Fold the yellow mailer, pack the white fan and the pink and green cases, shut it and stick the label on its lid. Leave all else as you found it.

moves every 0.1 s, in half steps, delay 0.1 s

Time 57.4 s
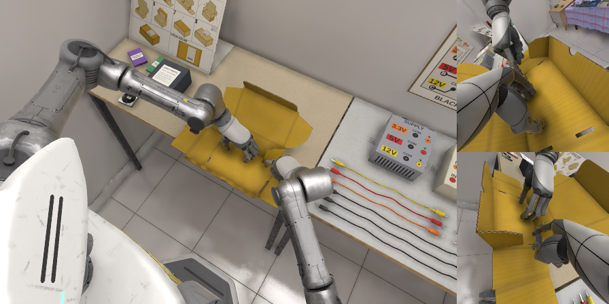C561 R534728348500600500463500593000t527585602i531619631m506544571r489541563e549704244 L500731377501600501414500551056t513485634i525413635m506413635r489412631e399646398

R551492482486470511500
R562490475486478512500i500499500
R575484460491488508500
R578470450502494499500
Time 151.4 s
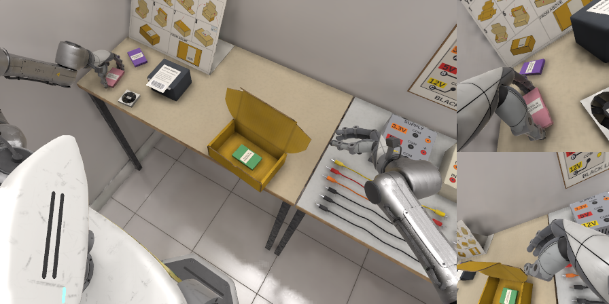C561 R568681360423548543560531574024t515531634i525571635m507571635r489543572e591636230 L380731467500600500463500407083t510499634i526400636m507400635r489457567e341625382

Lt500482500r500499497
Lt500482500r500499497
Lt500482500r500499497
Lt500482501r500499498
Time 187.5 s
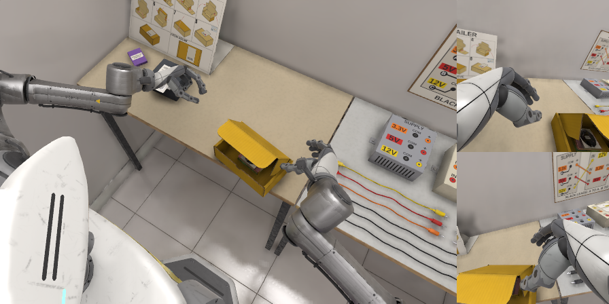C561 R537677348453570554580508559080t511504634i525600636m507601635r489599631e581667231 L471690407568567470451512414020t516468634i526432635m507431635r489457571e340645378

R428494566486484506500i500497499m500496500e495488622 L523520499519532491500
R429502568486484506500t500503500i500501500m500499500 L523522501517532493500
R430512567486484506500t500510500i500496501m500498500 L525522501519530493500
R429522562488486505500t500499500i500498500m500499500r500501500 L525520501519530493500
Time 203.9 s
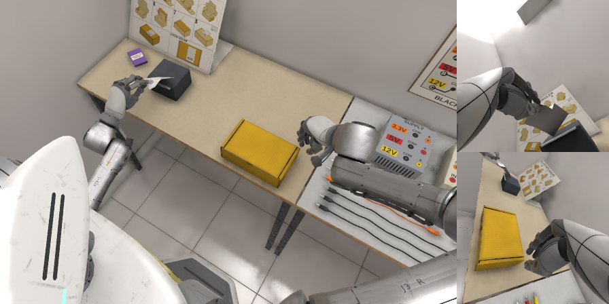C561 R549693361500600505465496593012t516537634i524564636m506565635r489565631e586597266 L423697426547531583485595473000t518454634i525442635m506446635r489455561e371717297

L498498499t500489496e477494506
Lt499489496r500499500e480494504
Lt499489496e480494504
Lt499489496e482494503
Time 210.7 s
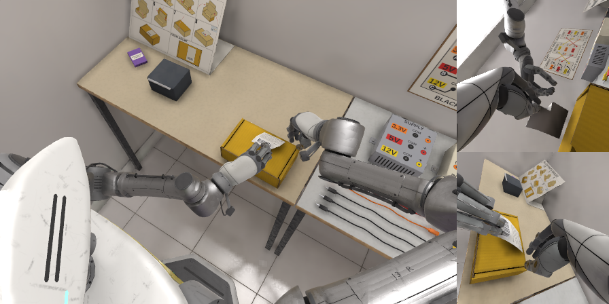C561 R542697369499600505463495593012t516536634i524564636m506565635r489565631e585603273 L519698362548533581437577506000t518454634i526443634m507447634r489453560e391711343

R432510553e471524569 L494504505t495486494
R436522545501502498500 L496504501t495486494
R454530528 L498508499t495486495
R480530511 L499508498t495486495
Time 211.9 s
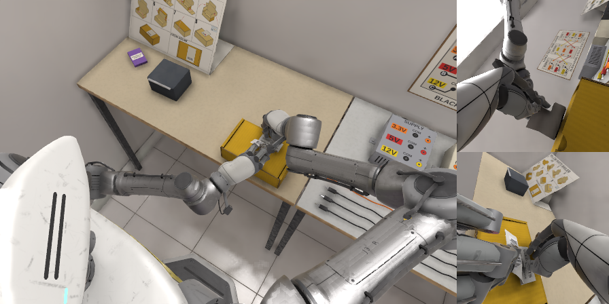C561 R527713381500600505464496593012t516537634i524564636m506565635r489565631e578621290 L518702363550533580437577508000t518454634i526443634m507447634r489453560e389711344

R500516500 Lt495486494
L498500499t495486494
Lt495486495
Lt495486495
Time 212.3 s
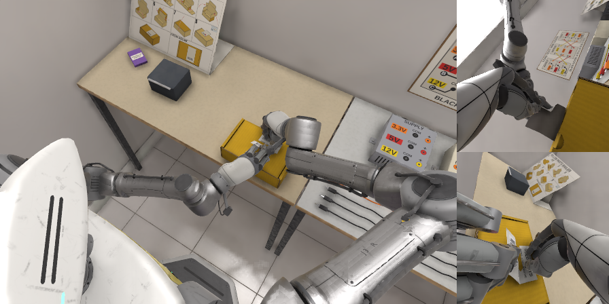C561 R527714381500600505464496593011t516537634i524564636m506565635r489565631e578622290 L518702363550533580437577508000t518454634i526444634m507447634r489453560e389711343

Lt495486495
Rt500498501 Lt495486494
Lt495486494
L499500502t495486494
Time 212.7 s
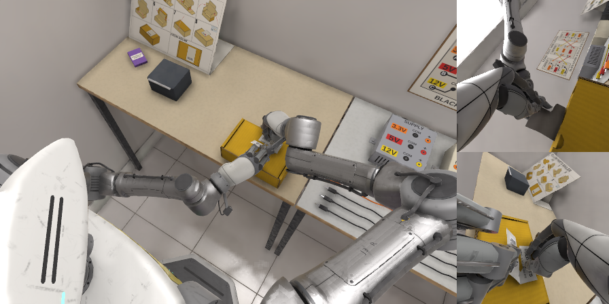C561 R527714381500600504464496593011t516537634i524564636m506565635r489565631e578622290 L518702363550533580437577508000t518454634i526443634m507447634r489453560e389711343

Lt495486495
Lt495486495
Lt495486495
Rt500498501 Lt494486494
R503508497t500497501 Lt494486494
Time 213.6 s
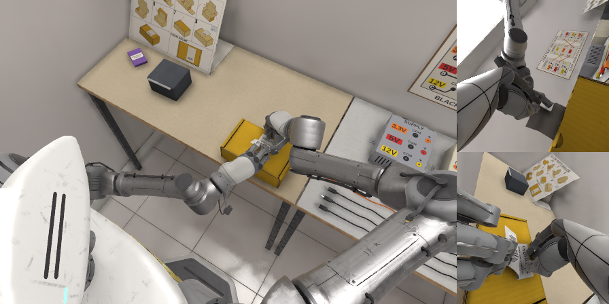C561 R530712379500600505463496593013t516535635i524564636m506565635r489565631e580620287 L518703364550533580437577508000t518453634i526443634m507447634r489453560e389711344

R544498459t500502499 Lt495486495i498507498
R534512462 Lt495486495
R519518479 Lt494486495
R506518493 Lt494486494
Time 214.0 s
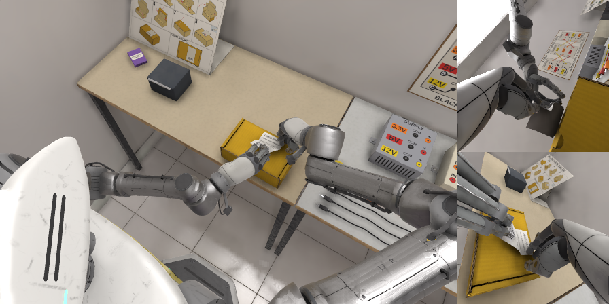C561 R539711371500600505463495593012t516536634i524564636m506565635r489565631e584618278 L518702363550533580437577508000t518454634i526443635m507447634r489453560e389711343

R498518499 Lt495486494
R496516499 L498494501498500499500t494486494m499504498
L501488504493500504500t495486494
R496512499 L503484509489500507500t495486495
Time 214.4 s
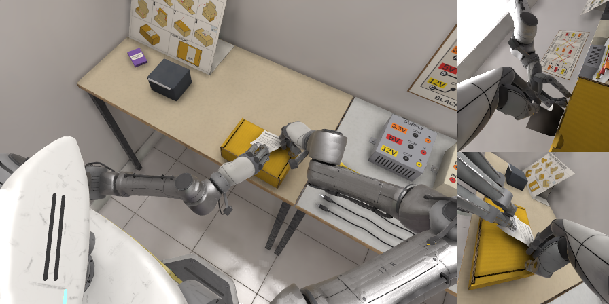C561 R540714371500600505463495593012t516537634i524564636m506565635r489565631e585620277 L518702363550533580437577508000t518454634i526444635m507447634r489453560e389711344

L505480512487500509500t495486495i497507497
R496512499t500499501 L505480510489500507500t494486495
L504480507492500506500t494486495
L504480507494500505500t494486494
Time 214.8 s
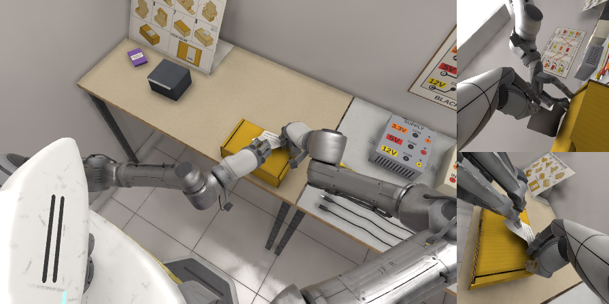C561 R540714371500600505463496593012t516537634i524564636m506565635r489565631e584620278 L519699365548542577433574502000t518454634i525443635m506448634r489453560e392708350

L505480510495500503500t494486494i498508496
L505480510495500503500t494486494m500502499
L503482509495500503500t494486494
L504480507t494486495e511492512
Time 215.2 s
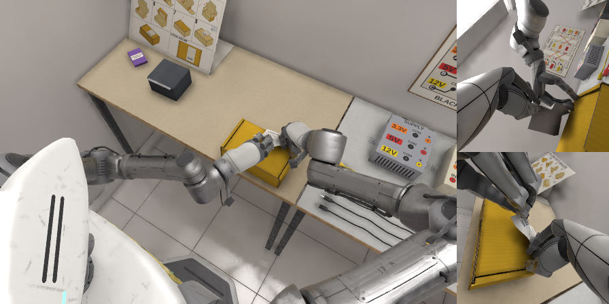C561 R540714371500600505463496593012t516537634i524564636m506565635r489565631e584620278 L520695367547546575431572499000t518454634i524443634m506449633r489453560e395705354

L502480507501500498500t494486495e509496505
L501482502503500497500t494486494m500501500e506498502
Lt494486494i499509497
Rt500499501 Lt494486494
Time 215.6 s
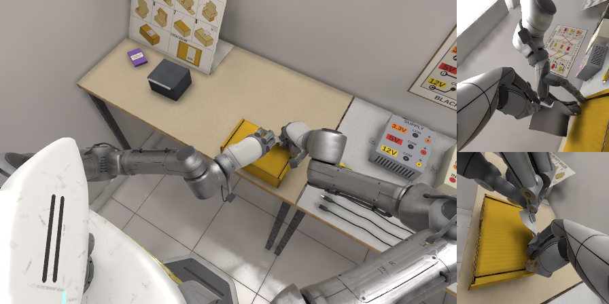C561 R540714371500600505463496593012t516537634i524564636m506565635r489565631e584619278 L521691368547546575431572499000t518453634i524443634m507449633r489453560e396704356

Lt494487495
Lt494487494
Rt500498500 Lt495490496i498507497m500500501
L498496499502500499500t496491497i498506498m500499501
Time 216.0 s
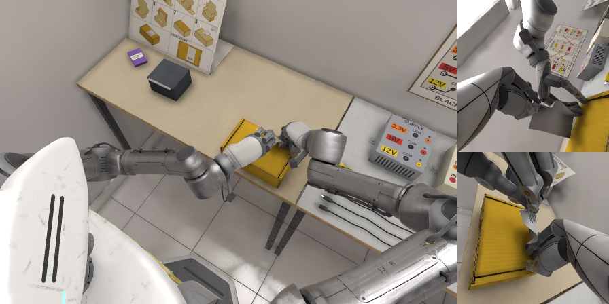C561 R540714371500600505463496593012t516537635i524564636m506565635r489565631e584619278 L521691368547546575431573499000t518453634i526443635m507449633r489453560e396704356

L496492499t496491497m500499500
L494492498t496491497
R503506497 L494492500502500499500t496490496m500501499
R519488493 Lt496490496m500501500
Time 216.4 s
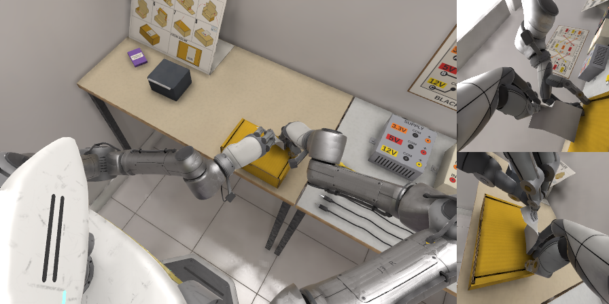C561 R540714371500600505463496593012t516536634i524564636m506565635r489565631e584620278 L521690368547545576432573500000t518453634i525443635m507448634r489453560e396704356

R534468491500502500500 L498498499t496490496
R535452488 Lt496491496
R529444481t500501500e497432489 L497500495t496491497i499507497
R521440479 L495510490506500495500t496490497
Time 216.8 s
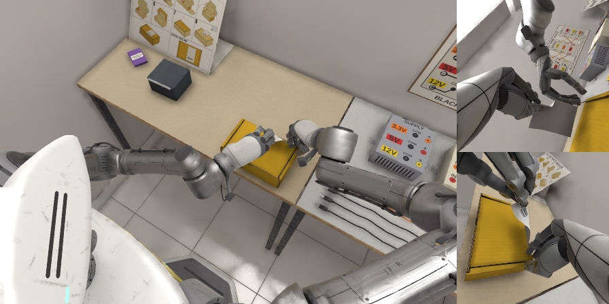C561 R546709369500600505463496593013t516535635i524564636m506565635r489565631e585612275 L521690368548544576432573500000t518453634i525443635m507448634r489453560e396704356

R512442483 L494518486511500493500t496490496
R503464490 L494522484511500493500t496490496i498506497
L496524486510500495500t496490496
L497526491508500494500t496490497
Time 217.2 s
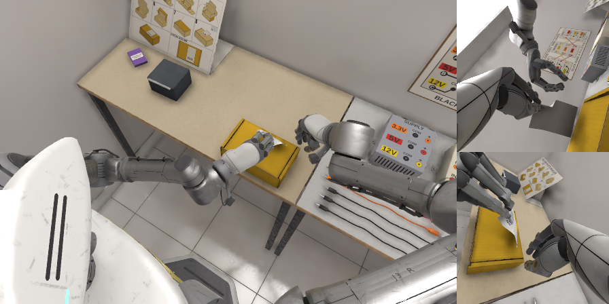C561 R549698366500600505464495593012t516536635i524564636m506565635r489565631e585601271 L520692366549538578435576504000t518453634i526443635m507448634r489453560e394708351

L496522493506500495500t496490497e488512469
L495512494t496490496
Lt496491496
Lt496491496i498508497
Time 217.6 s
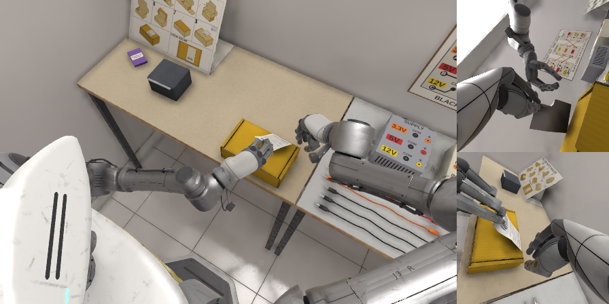C561 R549698366500600505463496593012t516536634i524564636m506565635r489565631e585600272 L520697364550533580437577508000t518453634i525443635m507448634r489453560e391710346

Lt496491496
Lt496491496
L498490499t496490496
L499484498502498501500t496490497i499507498
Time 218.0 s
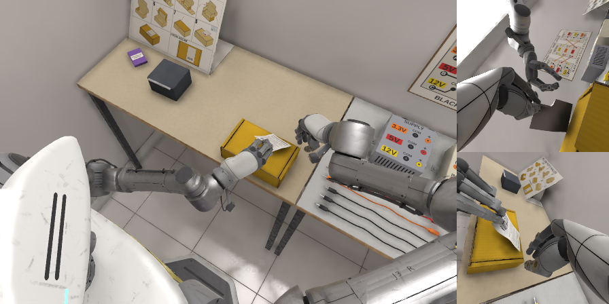C561 R549698366500600505463496593012t516536634i524564636m506565635r489565631e585600272 L520697364550533580437577508000t518453634i525443635m507448634r489453560e391710346

L499488498505492504500t496490497
L499498496507490504500t496490496
L499502496507488506500t496490496
L499502496507488506500t496490496
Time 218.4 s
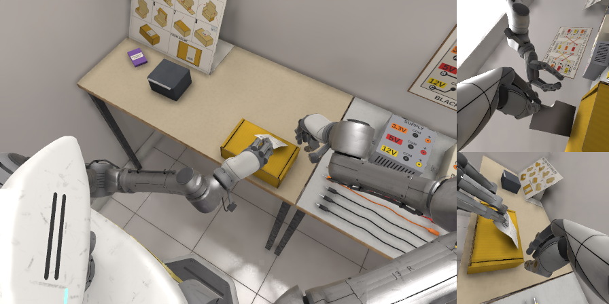C561 R549698366500600505463496593012t516536634i524564636m506565635r489565631e585600272 L520695364546532583435576507000t518453634i526444635m507448634r489453560e393711345

L499502496509488505500t496490496
L499504498509488505500t496490496
L499504498507486506500t496490496i498507497
L499506498507488506500t496490496
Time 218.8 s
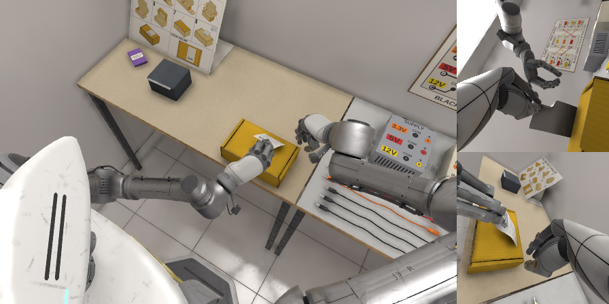C561 R549698366500600505463496593012t516536634i524564636m506565635r489565631e585600272 L520696364537528588431573505000t518453634i526444635m507448634r489453560e397712341

Lt496490496
Lt496490496
Lt496490496
Lt496490496
Lt496490496
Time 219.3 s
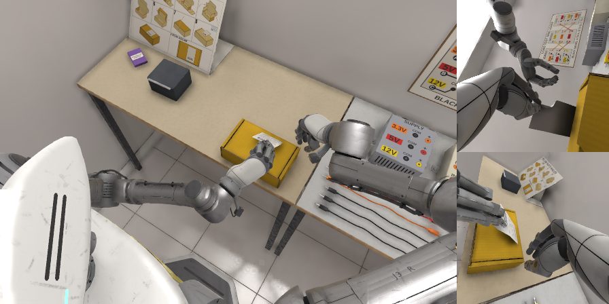C561 R549698366500600505463496593012t516536634i524564636m506565635r489565631e585600272 L520697364532527591429571504000t518453634i526444635m507448634r489453560e399713338

Lt496490496
L497498497t496490497
Lt496490497
Lt496490496
Lt496490496
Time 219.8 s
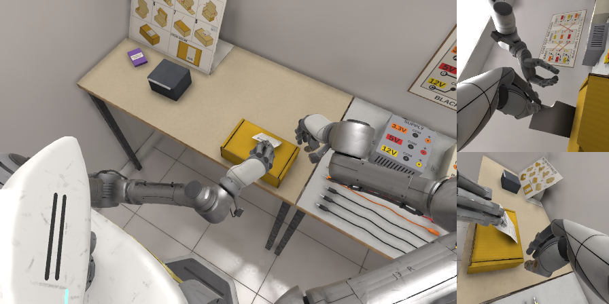C561 R549698366500600505463496593012t516536634i524564636m506565635r489565631e585600272 L520697363532527591429571504000t518453634i526444635m507448634r489453560e399713338

Lt496490496
Lt496490496
L498494499t496490496
L498488499t496490496
R479496515 L499488502500502500500t496490497
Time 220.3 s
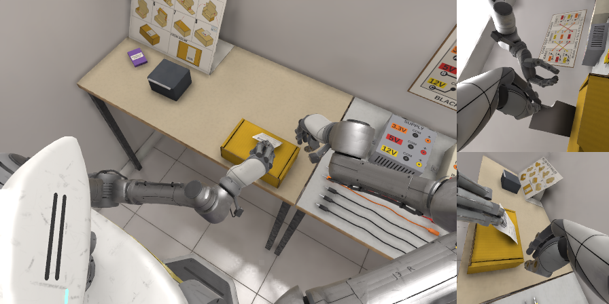C561 R549698366500600505463496593012t516536634i524564636m506565635r489565631e585600272 L520696363532527591429570504000t518453634i526444635m507448634r489453560e399713338

R451494537 L500492506500504500500t496490497
R434492553 L502496509501506498500t496490496
R429492556 L503498509501508498500t496490496i497508496
R431498550 L503502505t496490496
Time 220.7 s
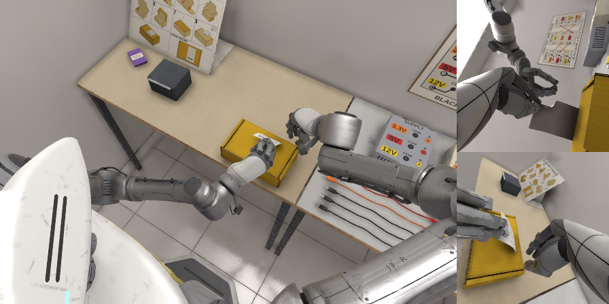C561 R542698373500600504463496593012t516536635i524564636m506565635r489565631e582602279 L520695365534527590429571506000t518453634i526444635m507448634r489453560e399712341

R430510544502498501500 L500504500500502500500t496490496
R450528527 L499508498t496490497
R476540510 L499508498t496490497
R494540498e500542508 L499510498t496490497
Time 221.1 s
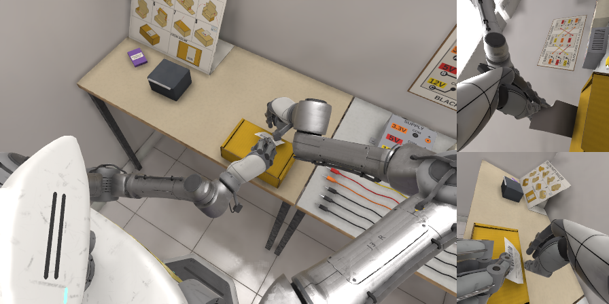C561 R528700382500600504463496593012t516536634i524564636m506565635r489565631e577607290 L521696365536527589430571507000t518453634i525443635m507448634r489453560e398712342

R499532496 L497510495t496490496i498509497
R501524498 L497510497t496490496
R499522498 L497510497t496490496
R497524497 L497510497t496490496
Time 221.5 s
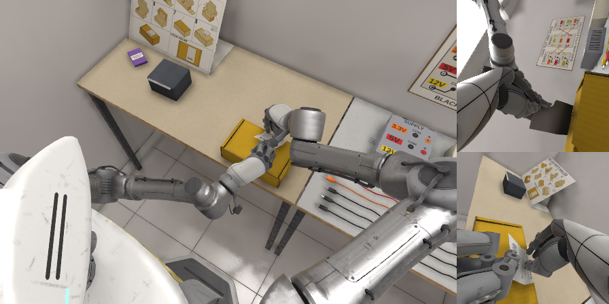C561 R528708382500600505463496593012t516536634i524564636m506565635r489565631e578615291 L521699365536527589430571507000t518453634i525443635m507448634r489453560e397712341

R499524498 L497512497t496490496
R498524499 L497512497t496490496
R496522499 L497510497t496490496
R497516497 L497506497t496490496i499507497m500503499
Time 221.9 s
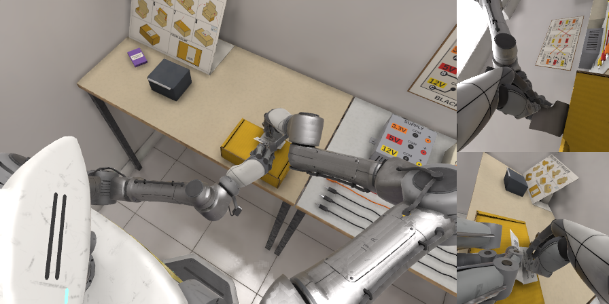C561 R528713382500600505463495593012t516536634i524564636m506565635r489565631e578620291 L521701365536527589430571507000t518453634i525444635m507448634r489453560e397713340

Lt496490496
Lt496490496
Lt496489497i498505498
L499500502t496490497
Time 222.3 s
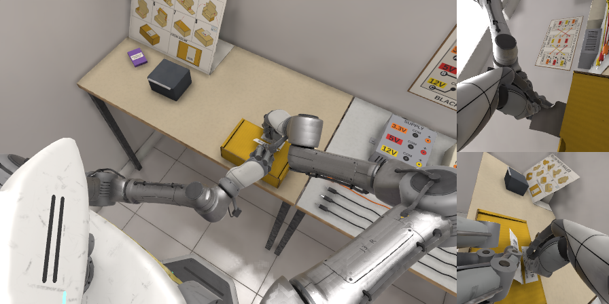C561 R528714382500600505463496593011t516537634i524564636m506565635r489565631e578621291 L520702364536526589430571507000t518454634i526444635m507449634r489453560e396713339

Lt498496498i499502499m500501499
Rt500498501 L500502500t500501500i501501500m500500499
Li501500500m500499500
Lt500501500i500499500
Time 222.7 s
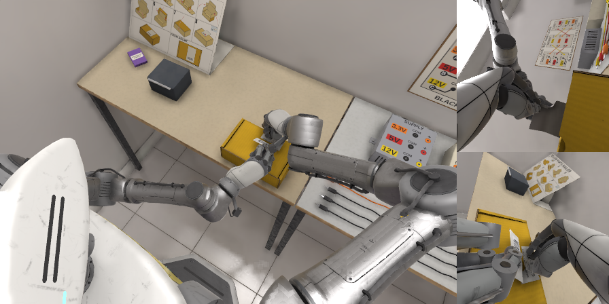C561 R528714382500600505463496593011t516537634i524564636m506565635r489565631e577621291 L521702364536526589430571507000t518454634i526444635m507449634r489453560e397713339

R498512499 Lm500498500
Lt500502499i500498499m500497500
Rt500497500 Lt499507500i500494500m500493501r500501502
Lt498511499i500491500m500489501r500502505
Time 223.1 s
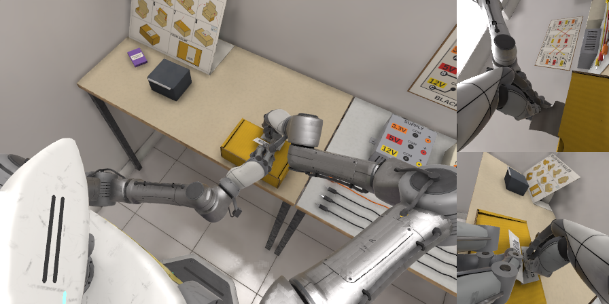C561 R528714382500600505463496593011t516537634i524564636m506565635r489565631e577620291 L521703364536527589430571507000t518456634i526443635m507447634r489453560e397713339

Lt498512500i500493501m500490501r500501506
Lt498510500i500497501r500501506
Lr500501505
Ri501501499 Lr500502504
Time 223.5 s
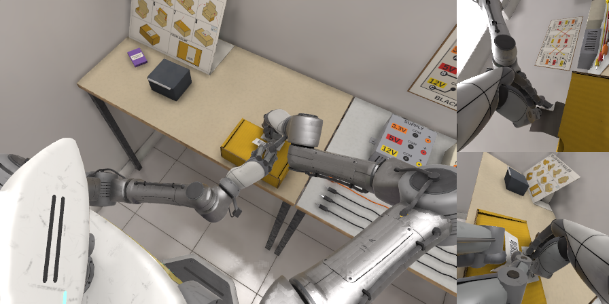C561 R528714382500600505463496593012t516536634i524564636m506565635r489565631e577621291 L521703364536527589430571507014t516465633i526434635m507435635r489455567e397713339

Rt499498501 Lr500501503
Lt499504502
Rt499499501i500499500 L493506496t499503502
Rt500504499i499496499m500498499 L486516485
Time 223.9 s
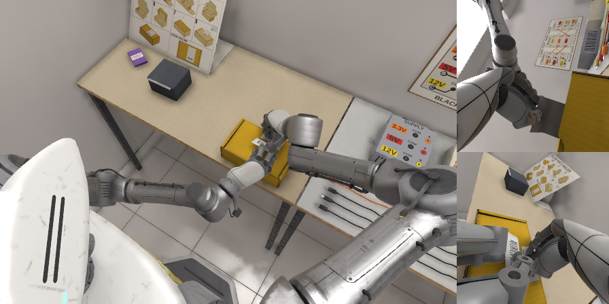C561 R528714382500600505463496593012t516537634i525565635m506565635r489565631e577621291 L521702364536527589430571507016t516467633i526434636m507435635r489457571e397713339

Rt501510497i499494498m500497498 L480520477t500502501
Rt500499501i500501501m500501500 L478516475
Rm500502501 L476512476
Rt499495502 L474510475t500497500
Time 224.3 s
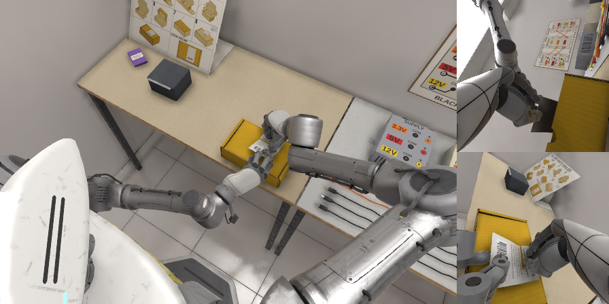C561 R528714382500600504463496593005t517541633i525561634m506563634r489565631e577621291 L518706360536527589430571507017t515468635i526434636m507435635r489457571e393715336

Rt499494502 L471508479
Ri500501500 L471504479t501497499
Rt499494502 L479500485
Rt499494502 L492498493
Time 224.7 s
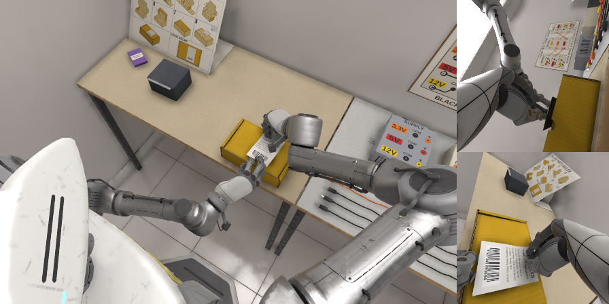C561 R527714382500600505463496593009t517539634i525564636m506565635r489565631e577621291 L512708355536527589430571507015t516466635i526434636m507435635r489457571e388715332

Rt499493502
hold
Rt499492501
hold
Rt498491501
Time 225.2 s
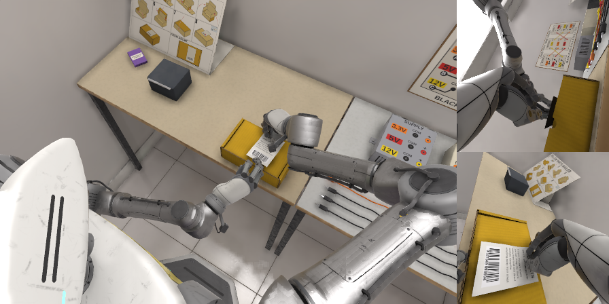C561 R527714382500600505463496593010t517539634i525565635m506565635r489565631e577621292 L511708354536527589430571507014t516465634i526434636m507435635r489457571e387716332

L500500500
Rt498491502
hold
hold
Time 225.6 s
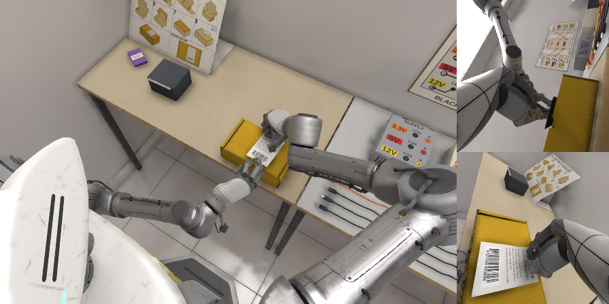C561 R527714382500600505463495593011t517538633i525565635m506565635r489565631e577621291 L511708354536527589430571507014t516465634i526434636m507435635r489457571e387716332

Rt498491503 L493496504488498490500
Rt498490503 L487494509479496481500
L484494510474494475500
L484494512474494475500
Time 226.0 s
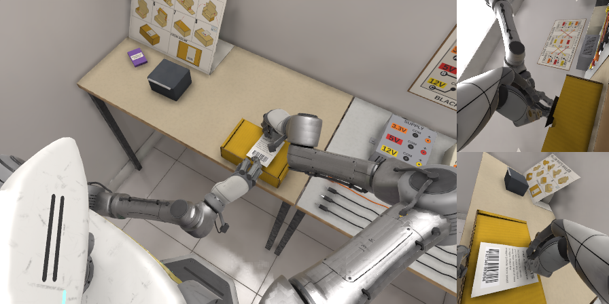C561 R527714382500600505463495593011t516538634i525565635m506565635r489565631e577621291 L510707355537531588435576501014t516465634i526434636m507435635r489457571e386716330

Rt498489502 L484494512474494475500
L484494512474494475500
L484494512476494476500
L483494509476494476500
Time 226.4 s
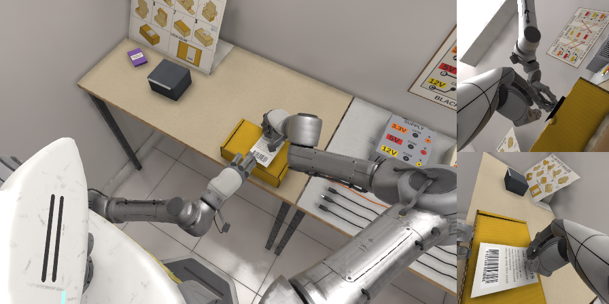C561 R527714382500600505463495593011t516538634i525565635m506565635r489565631e577621292 L506707358540541582450585482014t516465634i526434636m507435635r489457571e385717325

Rt498488502 L482494511474494475500
L483496514476494476500
L488498528479494481500
Rt498488502 L492502541483496487500
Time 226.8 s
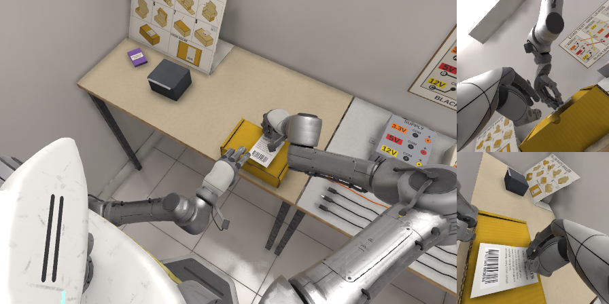C561 R527714382500600505463495593011t516538634i525565635m506565635r489565631e577621292 L503706360545548575466587465014t516465634i526434636m507435635r489457571e383718320

L496508561489498495500
Rt498487502 L499512573494498500500
L501518552
R502512494 L500524521499500502500
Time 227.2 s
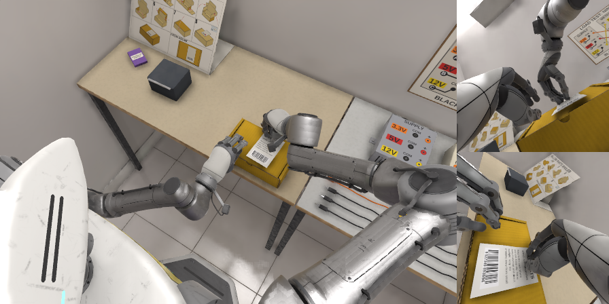C561 R527714383500600505463495593011t516537634i525565635m506565635r489565631e577621292 L502708372546552572472585456014t516465634i526434636m507435635r489457571e382717326

L501528502
R500512494 L502526501
R490508497 L502516499
R478504497t498488502
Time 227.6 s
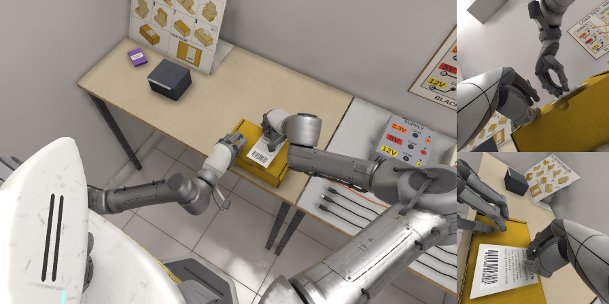C561 R527714382500600505463495593012t516536634i525565635m506565635r489565631e577621292 L502713375546553572472585456010t517461633i526434636m507435635r489457571e382716327

R470506483 Lt499508502
R467506463t499495501 Lt498510503
R467506450500500500500t500499501 Lt498511503
R468506448t500501500 Lt498512503
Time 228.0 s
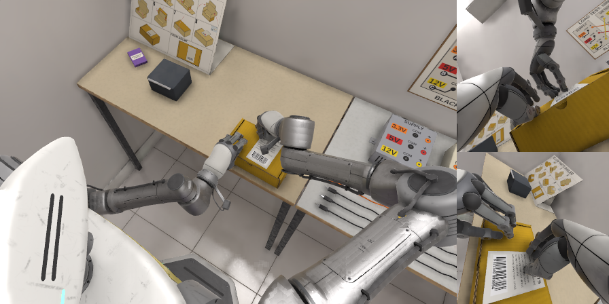C561 R522713379500600505463496593020t515528636i525565635m506565635r489565631e578623291 L503713375546553571471584455008t517458633i526434636m507435635r489457571e382716327

R469504449t500502500 Lt498513503
R473504450t501503499e511518478 Lt498514503
R489504455t501504499e511512476 Lt497515502
R506502460t501504499e516502469 L500508500t497516502
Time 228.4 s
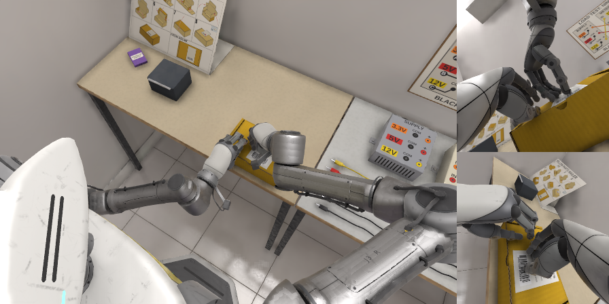C561 R516714369500600505463496593018t515531636i525565635m506565635r489565631e581627285 L503713375546553571471585455008t517459634i526434636m507435635r489457571e382716327

R525500472e516494469 Lt497517502
R535500488t500502500e511490478 Lt497517503
R538500513t500502500e504482495 Lt497518503
R533500535 Lt497519503
